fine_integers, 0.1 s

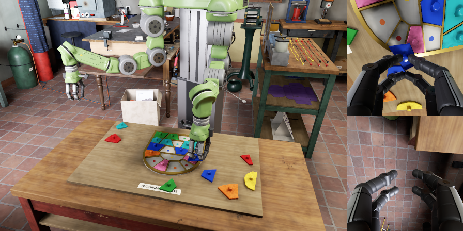R 440 -459 107, 0 0 -100, 90 44 0, 26, tips 18 -21 146, 18 21 147, -18 21 146, -18 -21 146. L 489 331 73, 1 1 -100, -100 -10 -1, 7, tips 18 12 146, 18 -11 146, -18 -6 143, -18 6 144. Base. Camera 1224 714 716, -72 -49 -49, -56 83 -1
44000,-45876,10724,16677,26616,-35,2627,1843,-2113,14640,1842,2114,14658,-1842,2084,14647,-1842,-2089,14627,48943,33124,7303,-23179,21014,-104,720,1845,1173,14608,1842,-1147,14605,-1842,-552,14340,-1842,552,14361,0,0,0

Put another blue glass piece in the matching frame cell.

44010,-45849,10735,16673,26610,-35,2687,1843,-2182,14640,1842,2180,14655,-1842,2008,14629,-1842,-2058,14643,45303,30434,6422,-21139,23222,36,0,1844,-118,14042,1842,738,13721,-1842,635,13751,-1842,-638,13774,3,-3,-3
